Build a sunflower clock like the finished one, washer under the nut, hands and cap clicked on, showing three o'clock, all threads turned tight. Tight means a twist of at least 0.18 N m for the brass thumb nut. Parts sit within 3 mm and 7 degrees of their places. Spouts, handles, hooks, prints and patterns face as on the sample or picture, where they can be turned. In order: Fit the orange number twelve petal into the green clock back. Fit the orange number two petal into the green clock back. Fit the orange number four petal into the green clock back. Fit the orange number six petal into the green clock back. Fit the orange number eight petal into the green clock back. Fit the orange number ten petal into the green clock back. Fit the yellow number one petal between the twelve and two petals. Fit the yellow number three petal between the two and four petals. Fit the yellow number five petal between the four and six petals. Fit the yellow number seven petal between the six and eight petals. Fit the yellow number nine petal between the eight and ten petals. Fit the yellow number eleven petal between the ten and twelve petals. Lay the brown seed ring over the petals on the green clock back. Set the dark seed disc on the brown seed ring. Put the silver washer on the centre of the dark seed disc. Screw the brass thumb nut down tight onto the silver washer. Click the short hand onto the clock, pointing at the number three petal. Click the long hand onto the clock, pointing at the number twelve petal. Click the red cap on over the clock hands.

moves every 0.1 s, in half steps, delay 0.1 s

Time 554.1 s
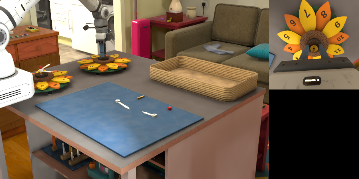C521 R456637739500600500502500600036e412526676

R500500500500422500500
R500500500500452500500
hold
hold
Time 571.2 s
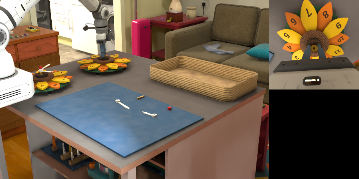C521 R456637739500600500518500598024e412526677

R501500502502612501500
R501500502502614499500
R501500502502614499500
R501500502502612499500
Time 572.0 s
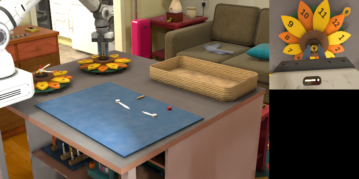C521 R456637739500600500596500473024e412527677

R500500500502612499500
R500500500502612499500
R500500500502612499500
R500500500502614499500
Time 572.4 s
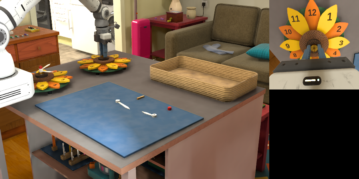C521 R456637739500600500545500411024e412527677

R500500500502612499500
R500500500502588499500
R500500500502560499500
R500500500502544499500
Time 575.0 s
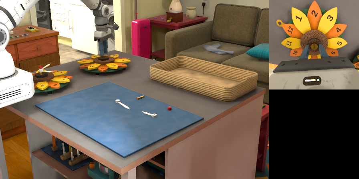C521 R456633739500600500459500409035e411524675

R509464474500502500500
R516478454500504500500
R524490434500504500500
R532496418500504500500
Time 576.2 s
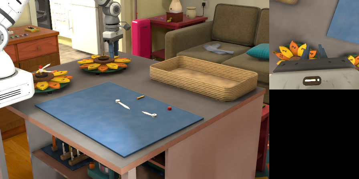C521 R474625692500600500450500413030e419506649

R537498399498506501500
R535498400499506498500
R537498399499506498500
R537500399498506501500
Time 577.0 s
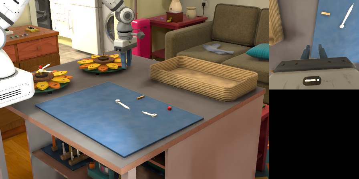C521 R490625649500600500443500418030e427502627

R537500399498506501500
R537500399499506498500
R535500400499506498500
R535500400500506500500
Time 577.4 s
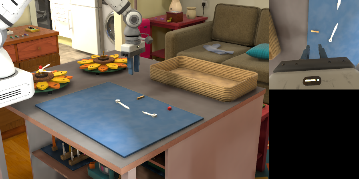C521 R498625628500600500439500421030e431504616

R537498399498506501500
R537500399498506501500
R536502402500506500500
R536514402500506500500
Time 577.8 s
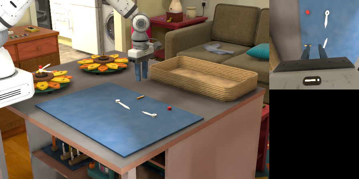C521 R506625606500600500436500423030e435507605

R536528402499506498500
R532544411498504499500
R527552423498504501500
R520554446500504500500
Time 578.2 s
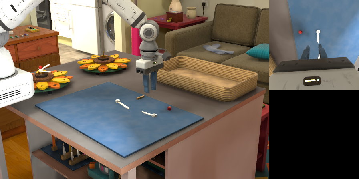C521 R514631586500600500433500426030e441515595

R511552467
R506538484
R503526495
R502512499
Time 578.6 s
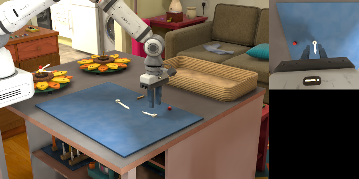C521 R517641577500600500431500427030e446524589

hold
R498500501
hold
R500500500
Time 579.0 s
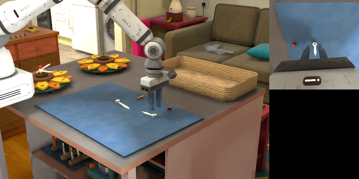C521 R517643577500600500432500427030e447525589

hold
hold
R498506501500502500500
R498516501500504500500
R498526499
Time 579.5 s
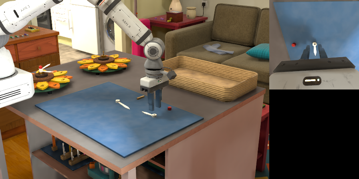C521 R516644577500600500431500428030e447525589

R498530499500502500500
R498528499500502500500
R498522501
R500512500
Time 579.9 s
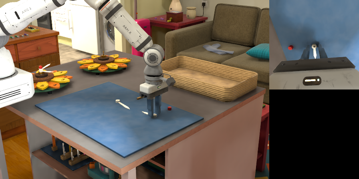C521 R516650577500600500430500429030e449529589

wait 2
R500498500500500500470
hold
R500500500
hold
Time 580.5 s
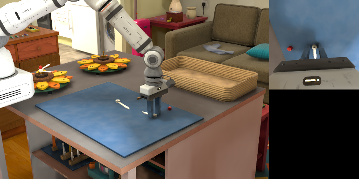C521 R516651577500600500430500429030e449530589

hold
hold
hold
hold
R500488500
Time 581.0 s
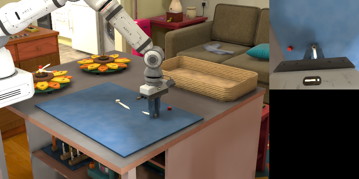C521 R516651577500600500430500429016e449530589

R500474500
R499454504500498500500
R497440509500494500500
R489426526500486500500
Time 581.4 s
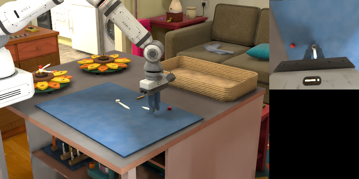C521 R516644578500600500430500428016e447526589

R482422545500478500500
R476428568500468500500
R471442584501458502500
R466462596501452502500
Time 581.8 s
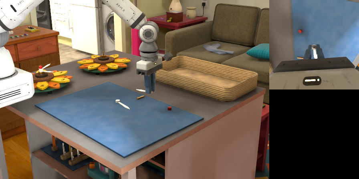C521 R512629589501600500446500416016e440514595

R465480600500450500500
R463494601500448500500
R463498601501448502500
R465500600501450502500
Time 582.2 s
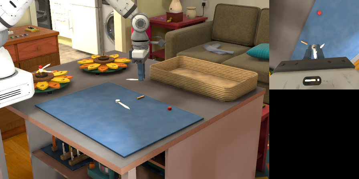C521 R504625610500600500481500402016e434506606

R463500601500450500500
R463500601500448500500
R462498599500448500500
R462500599501450502500
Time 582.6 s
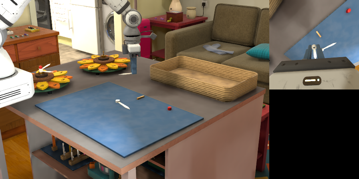C521 R496625632500600499519499402016e430503617

R465500600501450502500
R465500600502450501500
R463500601502450499500
R463500601500450500500
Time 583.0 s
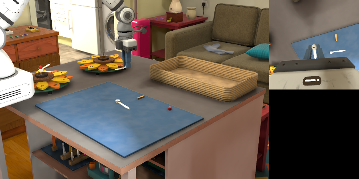C521 R488625653500600500554500416016e426502628

R463500601500448500500
R462500599500448500500
R462498599501450502500
R463498601501450502500
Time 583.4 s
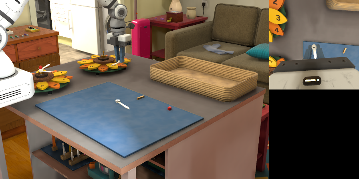C521 R480625675500600499582499443016e422503639

R463500601502450499500
R463500601502450499500
R462500599500450500500
R464500598500448500500
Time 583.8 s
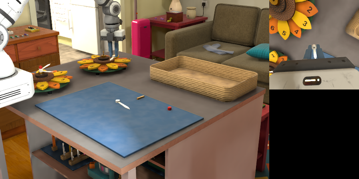C521 R472625696500600500597500477016e418506650

R465500600500448500500
R463500601501450502500
R462500599501450502500
R464500596502452499500
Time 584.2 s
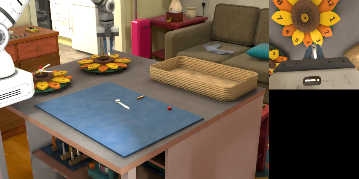C521 R464625718500600499599501516016e414511661

R466500589502454499500
R472500573500462500500
R479502554500472500500
R489506533502484499500
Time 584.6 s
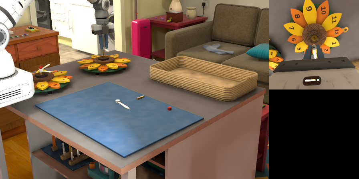C521 R457625736500600499589500545016e410518671

R494508516502492499500
R499508504
R500506500
hold
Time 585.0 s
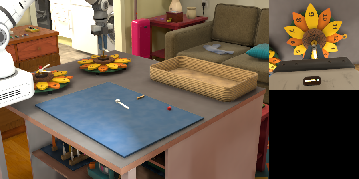C521 R456627739500600500586500551016e410521674

hold
R500500500
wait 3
R500502500
R500506500
R500508500
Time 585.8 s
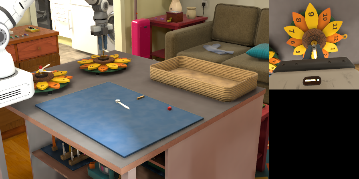C521 R456627739500600500586500550016e410521674

R500510500
R499510498
R499512498
R499512498
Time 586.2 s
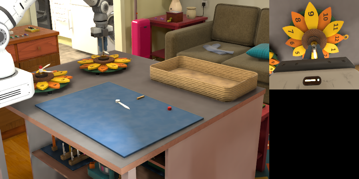C521 R456630739500600500586500550016e410522674

R500512500
R500510500
R500510500
R500510500
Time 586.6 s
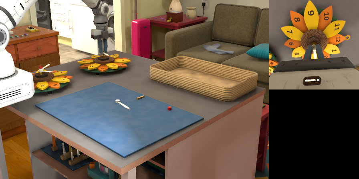C521 R456632739500600500586500550016e411523675

R500510500
R500514500
R500500500
hold
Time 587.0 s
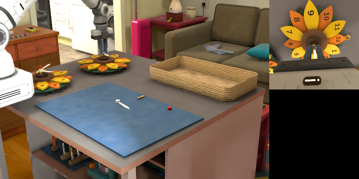C521 R456632739501600500586499550016e411524675

hold
hold
hold
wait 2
R500500500
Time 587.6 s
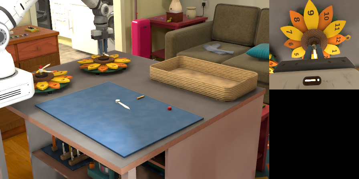C521 R456633739500600500586500550016e411524675

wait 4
R499500498
hold
hold
R500500500
R500504500
R500508500
R500506500
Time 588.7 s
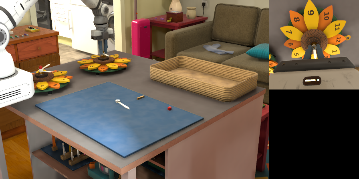C521 R456633739500600500586500550016e411524675

hold
hold
R500506500
R500510500
R500514500
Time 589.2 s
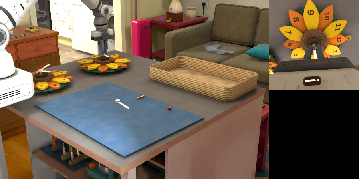C521 R456634739500600500586500550016e411525676

R500518500
R500520500
R500522500
hold
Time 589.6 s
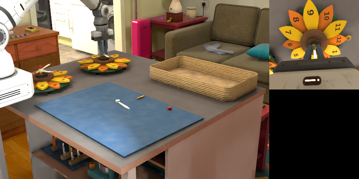C521 R456634739501600500586499550016e412525676

hold
R499512498
R499502498499500502510
R499500498499500502507
R499500498500500500500
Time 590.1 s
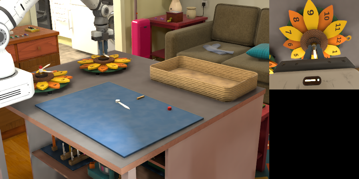C521 R456634739500600500586500550016e411525676

hold
hold
hold
hold
R500492500
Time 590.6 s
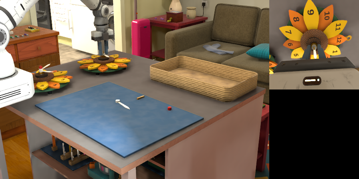C521 R456634739500600500586500550023e411524676

R500486500
R500488500
R500494500
hold
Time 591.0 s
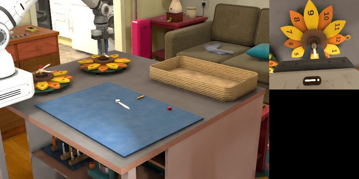C521 R456632739500600500586500550023e411523675

R500498500500500500485
hold
hold
hold
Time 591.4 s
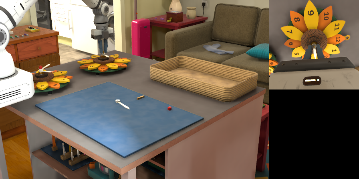C521 R456632739500600500586500550012e411523675

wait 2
R498502501
R498508501
R500514500
R500516500
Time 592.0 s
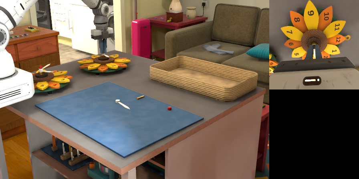C521 R456633739500600500586500550007e411524675

R500526500
R499534498
R499538498
R499542498
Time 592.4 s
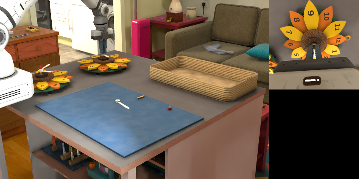C521 R456633739500600501586499550007e411524676

R499544498
hold
hold
R499526498
R499512498
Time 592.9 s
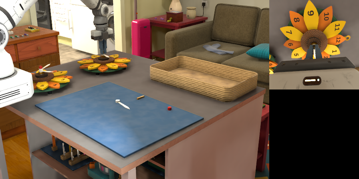C521 R456633739501600501586499550007e411525676

R499504498
R499498498500500500516
hold
R502496499
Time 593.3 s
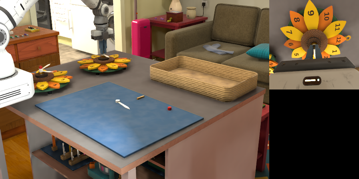C521 R456633739500600500586500550010e411524675

hold
R500500500
R500506500
R500510500
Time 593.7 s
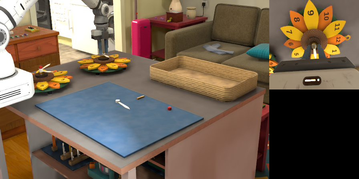C521 R456633739500600500586500550023e411524675

R500508500
hold
R499502498
R500502500500500500476
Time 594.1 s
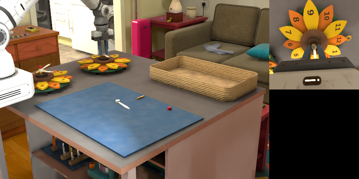C521 R456634739500600500586500550023e411524676

hold
hold
hold
hold
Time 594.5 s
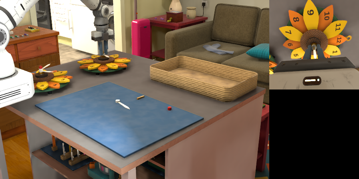C521 R456634739500600500586500550017e412525676

hold
hold
R500498500
R500496500
hold
hold
R500496500500500500511
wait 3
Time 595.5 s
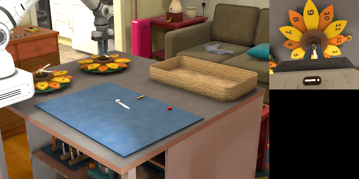C521 R456634739500600500586500550022e411525676

hold
hold
R499496498
R499488498
R499476498
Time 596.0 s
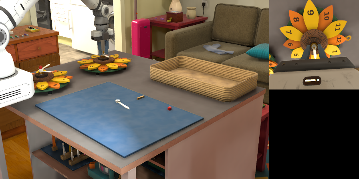C521 R456634739500600500586500550027e411524675

R500466494
R503466480
R507472460
R511482438
